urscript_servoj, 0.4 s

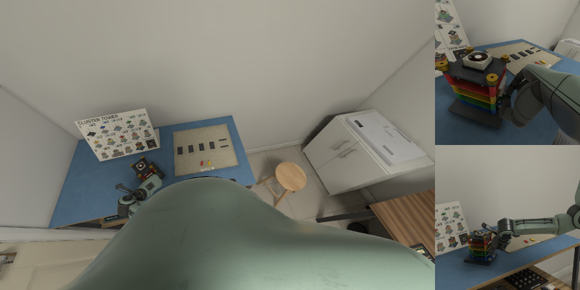R joints -60 5 85 -45 -86 128, 460 323 57, 39 26 -88, 54 -84 -1, 3, tips 23 41 129, 24 71 131, 8 54 75, -13 52 67. Torso joints 826. Base. Camera 97 -14 941, 52 -11 -85, -20 -98 0
servoj([-1.0392, 0.0901, 1.4817, -0.7779, -1.5084, 2.2310])
rq_move(249)
set_thumb([0.023, 0.041, 0.129])
set_index([0.024, 0.071, 0.131])
set_middle([0.008, 0.054, 0.075])
set_ring([-0.013, 0.052, 0.067])
set_torso([0.826])
set_base([0.000, 0.000, 0.0000])

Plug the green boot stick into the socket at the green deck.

servoj([-1.0360, 0.0971, 1.4728, -0.7778, -1.5039, 2.2301])
rq_move(255)
set_thumb([0.025, 0.053, 0.123])
set_index([0.026, 0.059, 0.124])
set_middle([0.008, 0.054, 0.076])
set_base([0.000, 0.000, -0.0004])
